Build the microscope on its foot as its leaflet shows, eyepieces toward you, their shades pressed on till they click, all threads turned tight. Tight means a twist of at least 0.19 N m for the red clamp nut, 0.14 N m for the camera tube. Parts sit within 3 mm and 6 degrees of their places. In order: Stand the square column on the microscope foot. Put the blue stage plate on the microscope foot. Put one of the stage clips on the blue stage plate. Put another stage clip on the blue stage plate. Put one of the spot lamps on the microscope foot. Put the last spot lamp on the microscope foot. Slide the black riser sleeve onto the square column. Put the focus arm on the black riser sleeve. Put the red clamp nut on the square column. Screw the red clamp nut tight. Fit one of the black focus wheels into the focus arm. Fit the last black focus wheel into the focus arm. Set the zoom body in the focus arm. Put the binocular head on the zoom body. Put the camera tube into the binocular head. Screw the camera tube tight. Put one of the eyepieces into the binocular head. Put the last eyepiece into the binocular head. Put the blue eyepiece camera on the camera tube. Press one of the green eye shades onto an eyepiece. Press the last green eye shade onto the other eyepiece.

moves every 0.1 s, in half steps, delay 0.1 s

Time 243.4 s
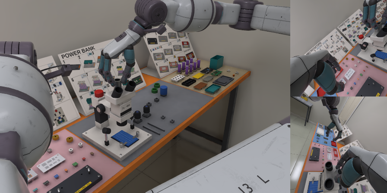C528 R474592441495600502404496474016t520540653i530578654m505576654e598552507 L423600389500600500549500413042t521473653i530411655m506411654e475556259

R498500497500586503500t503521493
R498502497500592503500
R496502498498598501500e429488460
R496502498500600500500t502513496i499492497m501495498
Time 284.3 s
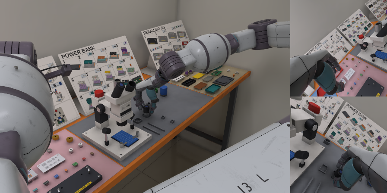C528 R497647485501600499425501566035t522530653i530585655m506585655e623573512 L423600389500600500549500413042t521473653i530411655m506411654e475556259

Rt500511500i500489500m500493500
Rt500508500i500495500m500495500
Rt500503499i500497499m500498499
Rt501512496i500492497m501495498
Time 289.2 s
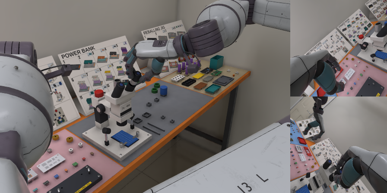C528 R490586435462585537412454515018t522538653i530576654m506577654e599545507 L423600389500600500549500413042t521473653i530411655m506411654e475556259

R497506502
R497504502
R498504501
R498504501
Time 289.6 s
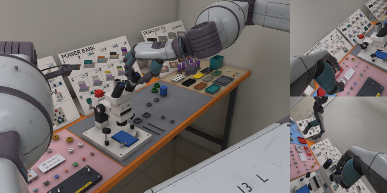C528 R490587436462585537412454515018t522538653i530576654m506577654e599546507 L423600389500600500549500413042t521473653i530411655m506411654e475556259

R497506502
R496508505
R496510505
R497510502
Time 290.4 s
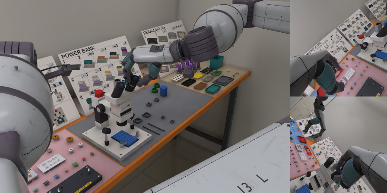C528 R488591437462585537412454515018t522538653i530576654m506577654e599548507 L423600389500600500549500413042t521473653i530411655m506411654e475556259

R497508502
R497506502e500496500
hold
R498502501
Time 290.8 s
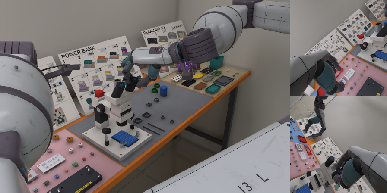C528 R488592438462585537412454515018t522538653i530576654m506577654e600549507 L423600389500600500549500413042t521473653i530411655m506411654e475556259

hold
Rt503522492m500491496
Rt503517495i499489497m500493497
Rt501506499i500496499m500498499
Rt500499500i500501500m501500500
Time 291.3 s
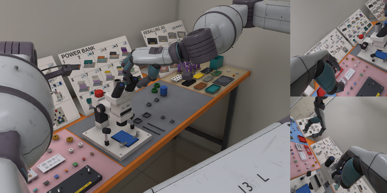C528 R488592437462585537412454515018t522538652i530576654m505577654e600548507 L423600389500600500549500413042t521473653i530411655m506411654e475556259

Rm501501500
Ri500501500m500501500
Rt500499500i500501500m500501500
Rt500498500i500503500m500503500
Rt500493500i500507500m500508500
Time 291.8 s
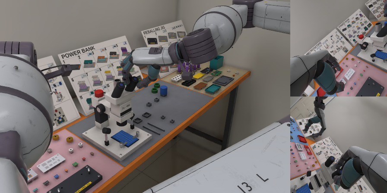C528 R488592438462585537412454515023t522535653i530579654m506580655e600548507 L423600389500600500549500413042t521473653i530411655m506411654e475556259

Rm500508500
Rt500496500m500504500
R502496499
R507484493
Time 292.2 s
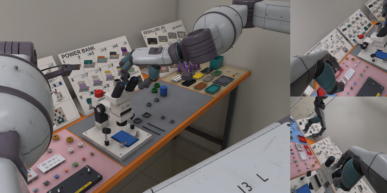C528 R488592438462585537412454515036t521529653i530585654m506587654e600548507 L423600389500600500549500413042t521473653i530411655m506411654e475556259

R515468490i499501500
R522454496499502498500
R526452516495504496500t500498500i500503500m500502500e524466510
R528464559491510494500t500495500i500505500m500505500e556472524
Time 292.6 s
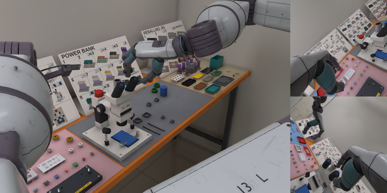C528 R492584437463585537412455516037t521529653i530587654m506587654e602544508 L423600389500600500549500413042t521473653i530411655m506411654e475556259

R529484599486514490500i500505500e589486535
R530496621483516490500e600496534
R531498626483516490500e603496530
R531498623482516488500e599496525
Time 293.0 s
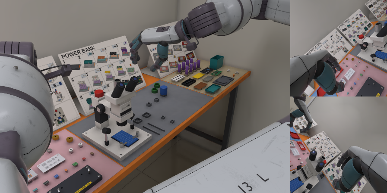C528 R498582456471590532412462528046t521525653i530591654m506591654e616542513 L423600389500600500549500413042t521473653i530411655m506411654e475556259

R530496621482516488500e592494518
R530498621485518489500e585498515
R530498624485518489500e573496509
R530500624483516490500e568494505
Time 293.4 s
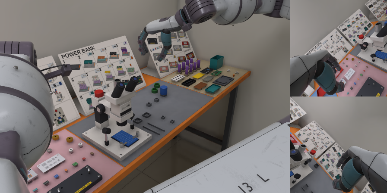C528 R506582484484596522414475545046t521525653i530592654m506591654e639541518 L423600389500600500549500413042t521473653i530411655m506411654e475556259

R530498624483516490500
R531498623485516489500
R531502623485516489500
R530500624485516489500e537496500
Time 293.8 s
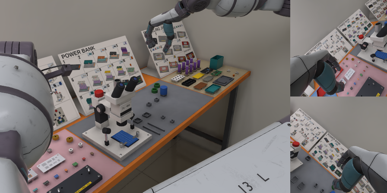C528 R513582509493599511418488556046t521525653i530592654m506592654e650541518 L423600389500600500549500413042t521473653i530411655m506411654e475556259

R529506619483516490500e524494500
R527530606487516492500e517506500
R523564587490514493500e517522500
R514594554495508496500e507532500
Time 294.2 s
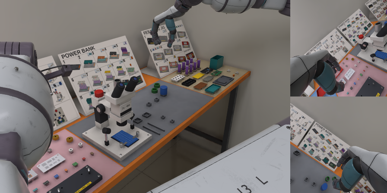C528 R519588531500600500424500565046t521525653i530592654m506592654e655543518 L423600389500600500549500413042t521473653i530411655m506411654e475556259

R506616523e507542500
R501630502e504550499
R499624498e499546498
R499618498e496544498
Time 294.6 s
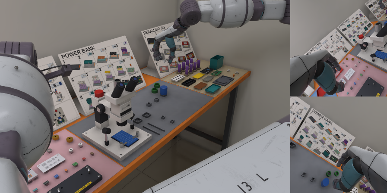C528 R520610533501600500425501566047t521525653i530592654m506592654e655549518 L423600389500600500549500413042t521473653i530411655m506411654e475556259

R502610499500500500500e493542497
R500592500e493534497
R500576500
R500554500
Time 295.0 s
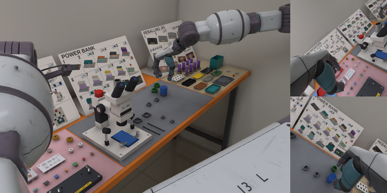C528 R520631533501600499425501566047t521525653i530592654m506592654e654557518 L423600389500600500549500413042t521473653i530411655m506411654e475556259

R502536499
R500516497
hold
hold
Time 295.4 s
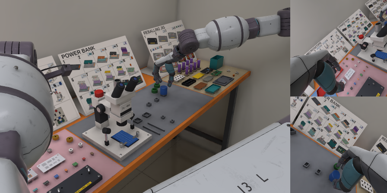C528 R520637533501600500425501566047t521525653i530592654m506592654e654561517 L423600389500600500549500413042t521473653i530411655m506411654e475556259

R500500500
R500504500
R500518500
R500534500
R500540500
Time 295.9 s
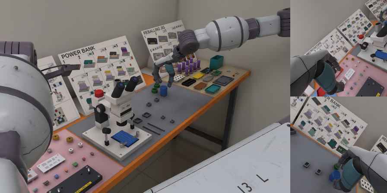C528 R520640533501600500425501566047t521525653i530592654m506592654e653563517 L423600389500600500549500413042t521473653i530411655m506411654e475556259

R498532501
R501520502
R501508502500502500500
R500500500
